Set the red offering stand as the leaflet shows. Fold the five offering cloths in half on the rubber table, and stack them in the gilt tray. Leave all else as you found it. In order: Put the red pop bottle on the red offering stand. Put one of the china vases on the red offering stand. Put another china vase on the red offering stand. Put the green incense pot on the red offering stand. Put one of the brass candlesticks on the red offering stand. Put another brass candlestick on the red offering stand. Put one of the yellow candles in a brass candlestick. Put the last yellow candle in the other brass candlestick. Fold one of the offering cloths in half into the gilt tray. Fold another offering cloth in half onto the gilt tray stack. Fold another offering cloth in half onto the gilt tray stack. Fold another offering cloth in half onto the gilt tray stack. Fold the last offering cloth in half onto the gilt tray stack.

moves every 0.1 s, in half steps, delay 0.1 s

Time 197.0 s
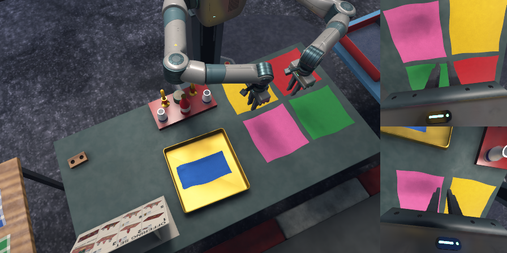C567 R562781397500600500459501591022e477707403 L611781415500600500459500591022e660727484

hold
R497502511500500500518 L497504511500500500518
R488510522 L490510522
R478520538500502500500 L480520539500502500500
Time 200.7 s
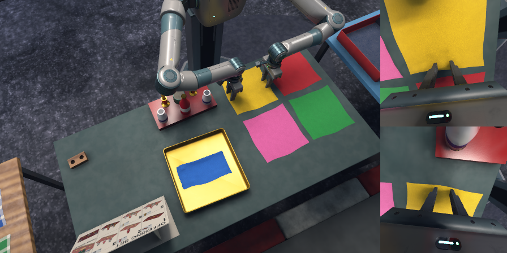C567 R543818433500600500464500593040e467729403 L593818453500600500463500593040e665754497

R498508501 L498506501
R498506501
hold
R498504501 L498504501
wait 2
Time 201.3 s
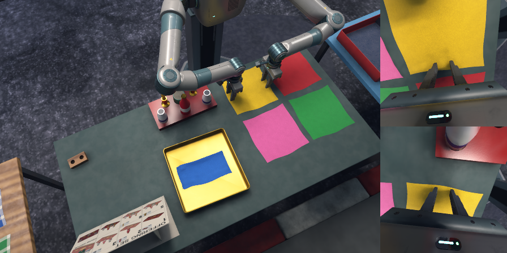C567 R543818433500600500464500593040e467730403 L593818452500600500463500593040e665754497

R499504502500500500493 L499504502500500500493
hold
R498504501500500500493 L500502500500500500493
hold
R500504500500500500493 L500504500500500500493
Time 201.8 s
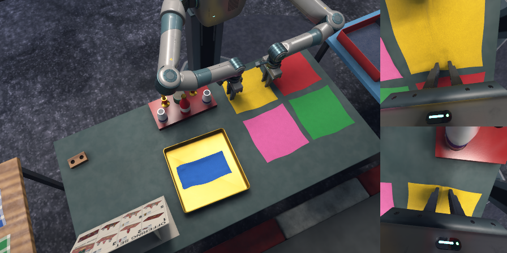C567 R543818433500600500464500593030e467730403 L593818453500600500463500593028e665754497

hold
R498502501500500500493 L499502502500500500493
hold
R499504502500500500493 L499504502500502500494
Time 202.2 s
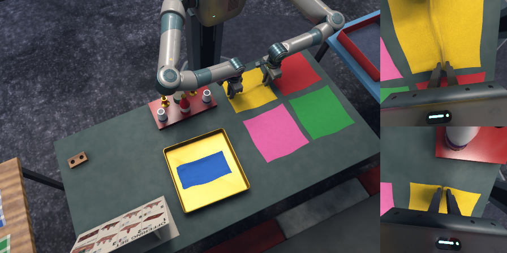C567 R543818433500600500464500593018e467730403 L593818452500600500463500593015e665754497

hold
R499504502500500500496 L499504502500500500497
hold
R498502501500500500497 L501502502500500500497
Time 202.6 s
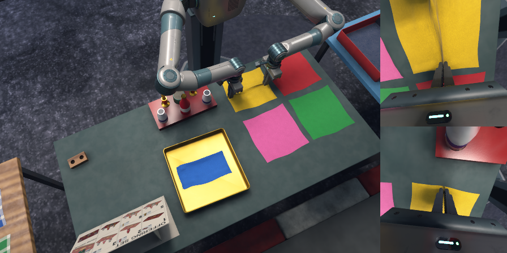C567 R543818433500600500464500593006e467730403 L593818452500600500464500593003e665754497

hold
R499504502 L501504502
hold
hold
L501504502500500500504
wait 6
R500496500 L500496500
R499488498 L501486498
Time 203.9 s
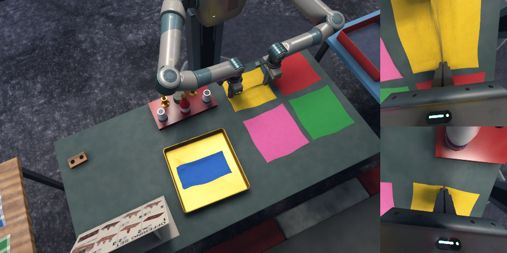C567 R543818433500600500464500593002e467730403 L593818452500600500464500593002e665754497

R502474493 L503472495
R502458491 L504458493
R504444491 L504444491
R505434488 L504434486
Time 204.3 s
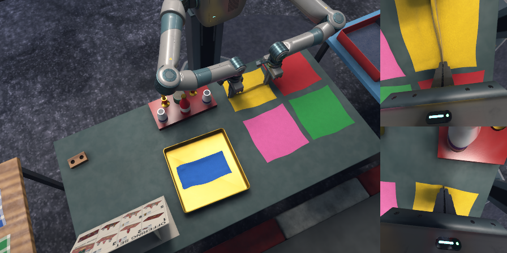C567 R543816432500600500464500593002e466727403 L593816452500600500464500593002e665752496

R508428483 L506426484
R508426479 L508424479
R512430469e498452501 L512428469
R516436460 L516436460
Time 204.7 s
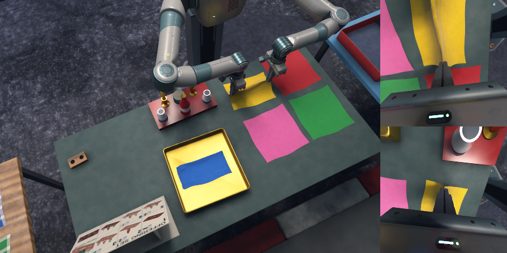C567 R544805429500600500464500593002e465720402 L594805449500600500464500593002e665745494

R519444449 L521444450
R523450443 L523450443
R524454439 L525456441498498501500
R524460439 L525458441
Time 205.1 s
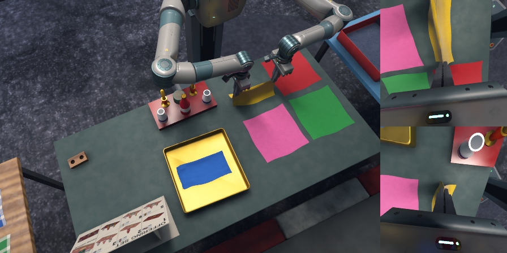C567 R547794422500600500464500593002e465713403 L597794442500600500464500593002e665738491

R520472446 L522472448
R515486458 L517486460
R508510483 L507510481
R497528505 L497528505e499512502
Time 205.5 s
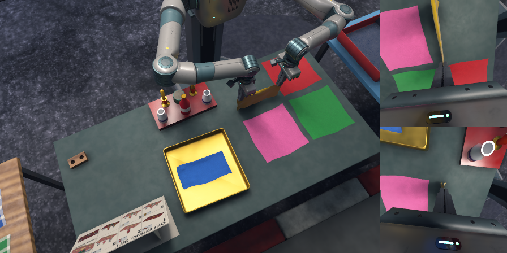C567 R551788412500600500464500593002e467711403 L601788431500600500463500593002e663734488

R489534528 L489534526
R484530540 L486530539
R482528545 L484528544
R482526545 L482528547
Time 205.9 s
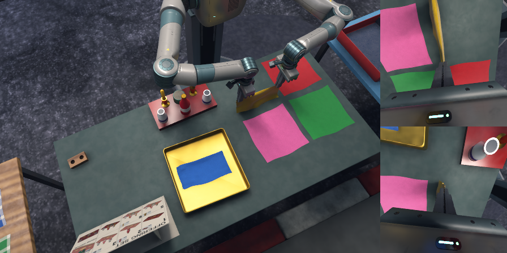C567 R550793413500600500464500593002e467714403 L601792433500600499463501593002e663737489

R484528544 L482528545
R483530542 L483530542
R483532542e500518500 L483532542
R483532542e502518499 L485532542
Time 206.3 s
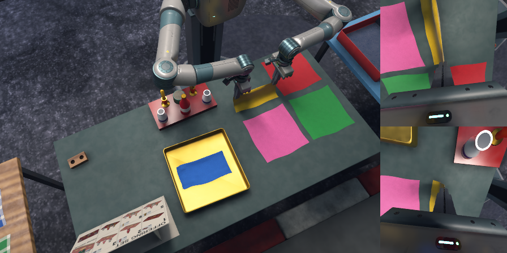C567 R548798421500600500464500593002e466717403 L598798440500600499463501593002e665741492

R484532540e502520499 L485532542
R484532540e504520499 L484532540
R484536540 L483536540
R484534540 L484536538
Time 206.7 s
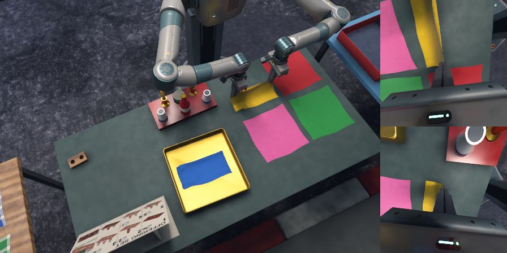C567 R545804427500600500464500593002e466720402 L595804447500600499463501593002e666745494

R484534540 L484534538
R484534540 L484534538
R486534537 L484534538
R487532535 L487534535
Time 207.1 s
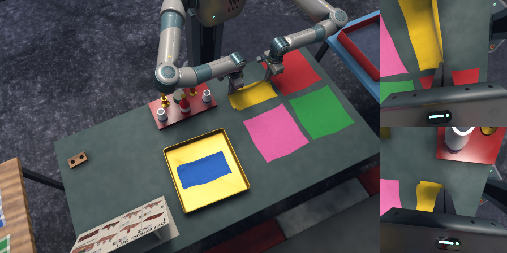C567 R543810433500600500464500593002e466724402 L593809453500600499463501593002e666750496

R487528529 L490528530
R492520521 L492520521
R494512514 L494512514
R497508511 L495508510
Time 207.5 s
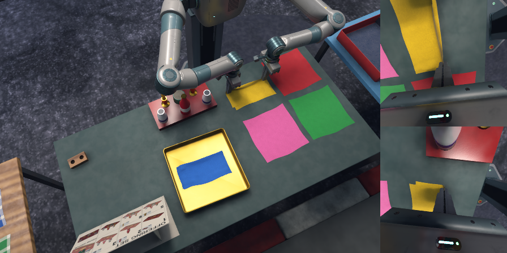C567 R540816439500600500464500593002e467729403 L591815459500600499463501593002e665754498

R498504507 L498504507
hold
hold
hold
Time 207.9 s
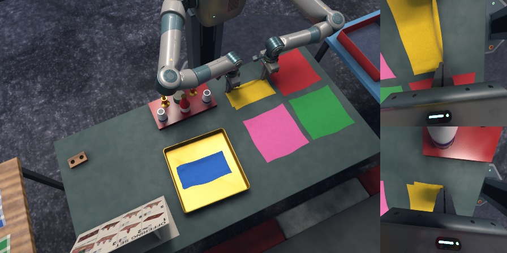C567 R540817440500600500464500593002e467730403 L590817460500600499463500593002e665755499

R499488498 L500488500
R501476496 L501476496
R504458491 L503458489
R506442486 L506442486
